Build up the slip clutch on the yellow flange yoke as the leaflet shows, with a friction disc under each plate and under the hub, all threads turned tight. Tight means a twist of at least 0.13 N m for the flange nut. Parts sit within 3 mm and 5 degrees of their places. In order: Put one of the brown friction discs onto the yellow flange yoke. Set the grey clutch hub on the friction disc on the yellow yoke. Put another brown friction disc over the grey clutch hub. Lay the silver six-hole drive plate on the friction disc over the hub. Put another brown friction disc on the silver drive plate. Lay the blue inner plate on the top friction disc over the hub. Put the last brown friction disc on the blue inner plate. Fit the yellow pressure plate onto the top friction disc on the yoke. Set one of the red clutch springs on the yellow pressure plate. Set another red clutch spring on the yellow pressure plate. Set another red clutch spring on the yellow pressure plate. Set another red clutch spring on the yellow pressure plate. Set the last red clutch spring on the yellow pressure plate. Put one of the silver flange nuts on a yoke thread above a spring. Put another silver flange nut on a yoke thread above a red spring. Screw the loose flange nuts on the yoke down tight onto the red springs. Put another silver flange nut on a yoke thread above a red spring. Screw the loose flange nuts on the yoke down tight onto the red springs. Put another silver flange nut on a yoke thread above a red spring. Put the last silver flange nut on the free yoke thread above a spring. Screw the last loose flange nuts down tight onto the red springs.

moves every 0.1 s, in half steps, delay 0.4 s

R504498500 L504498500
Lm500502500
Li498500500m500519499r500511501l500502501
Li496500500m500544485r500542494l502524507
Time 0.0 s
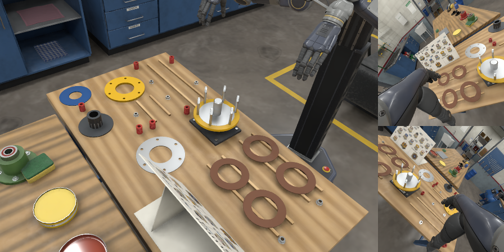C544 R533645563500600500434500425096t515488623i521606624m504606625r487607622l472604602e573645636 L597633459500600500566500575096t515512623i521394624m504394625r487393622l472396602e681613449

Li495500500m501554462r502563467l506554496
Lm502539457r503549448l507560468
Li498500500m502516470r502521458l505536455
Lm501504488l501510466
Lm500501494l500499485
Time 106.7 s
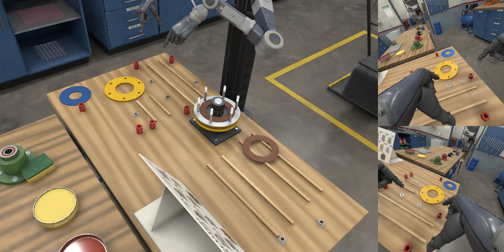C544 R459675601526592472429498430072t515488623i515605624m506544574r490540566l479538560e447647707 L490675569475593526575502566071t515512623i515396624m506456574r490460566l479461560e590661543

B507441527
B507443526
B507446525
B506449523
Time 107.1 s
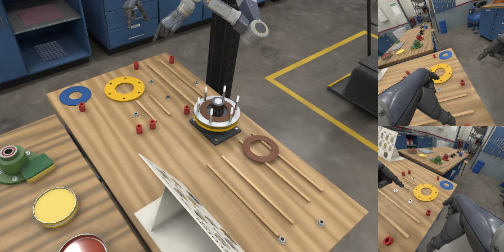C544 R445676609528592474435498424072t515488623i515605624m506544574r490540566l479538560e421647715 L478675580473593523569502572071t515512623i515396624m506456574r490460566l479461560e579661565

B506451522
B506454521
B505458520
B504462518
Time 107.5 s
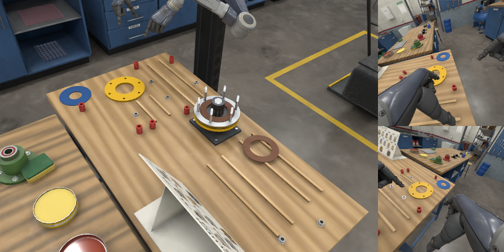C544 R431675617530592476441498419072t515488623i515605624m506544574r490540566l479538560e398647721 L466675590471593521563502578071t515512623i515396624m506456574r490460566l479461560e568661584

B504465516
B504468514
B503472513
B503475511
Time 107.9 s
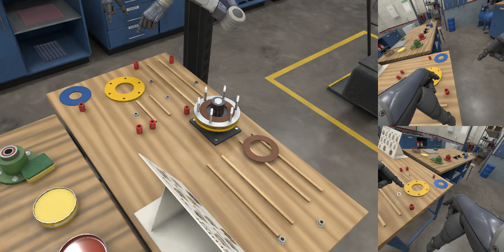C544 R417676623532592479447498415072t515488623i515605624m506544574r490540566l479538560e380647723 L455675599470593519557502582071t515512623i515396624m506456574r490460566l479461560e558661598

B502479509
B502483508
B501488506
B501492504
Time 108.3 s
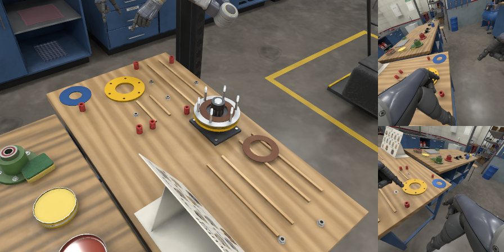C544 R410676625533592480451498413072t515488623i515605624m506544574r490540566l479538560e367647725 L448675603469593518554502584071t515512623i515396624m506456574r490460566l479461560e550661607

B500495502
B501497502
B503495505
B507490511
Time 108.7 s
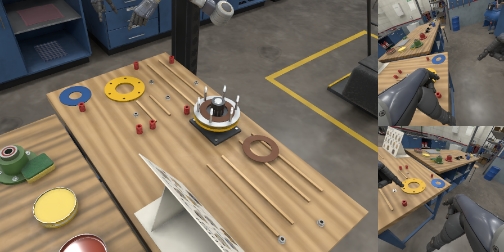C544 R405676627533592481453498412072t515488623i515605624m506544574r490540566l479538560e359647725 L444675605469593517552502586071t515512623i515396624m506456574r490460566l479461560e546661612

B511483517
B515478523
B519472528
B523467533
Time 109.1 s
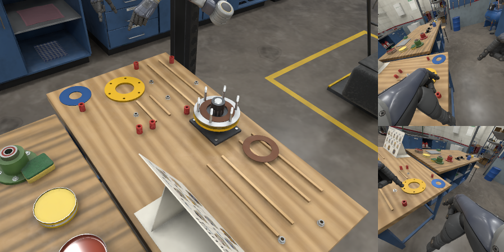C544 R405675626533592481454498411072t515488623i515605624m506544574r490540566l479538560e357647724 L444675605468593517551502586071t515512623i515396624m506456574r490460566l479461560e545661613

B526463538
B529459543
B532455547
B535452551
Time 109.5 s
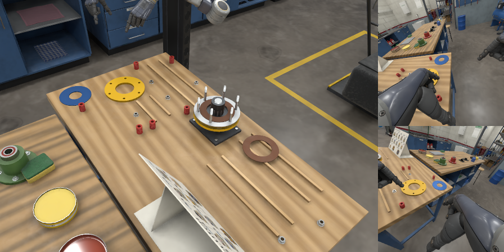C544 R399675619534592484461498408072t515488623i515605624m506544574r490540566l479538560e346647715 L440675601467593514544502590071t515512623i515396624m506456574r490460566l479461560e541661617

B537450554
B539447556
B540445558
B541444559
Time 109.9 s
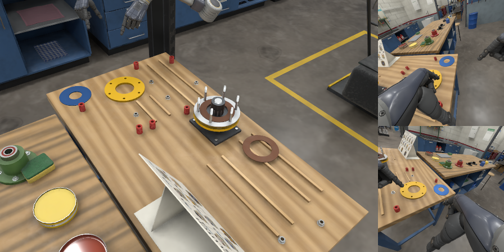C544 R391675607536592489474498403072t515488623i515605624m506544574r490540566l479538560e326647695 L433675594465593509531502595071t515512623i515396624m506456574r490460566l479461560e532661623

B542443560
B542443560
B542444560
B541445559
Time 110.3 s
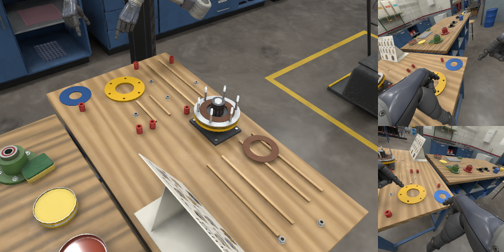C544 R383676588538592495492498400072t515488623i515605624m506544574r490540566l479538560e304647665 L427675584464593503514502599071t515512623i515396624m506456574r490460566l479461560e519661630

B539446557
B538448555
B536451552
B533454549
